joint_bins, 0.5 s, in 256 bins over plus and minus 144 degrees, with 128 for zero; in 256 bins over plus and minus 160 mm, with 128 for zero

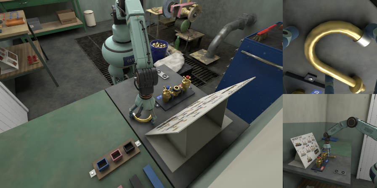R joints 21 58 65 1 54 154, 590 -231 17, -3 0 -100, -100 -8 3, 118, tips 0 -63 147, 61 34 147, -60 33 147. Torso joints 318. Base. Camera 919 -479 600, -57 39 -72, 57 82 0

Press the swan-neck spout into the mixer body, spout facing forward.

128 128 128 128 128 128 167 128 134 128 121 124 128 136 123 128 128 128 128 128
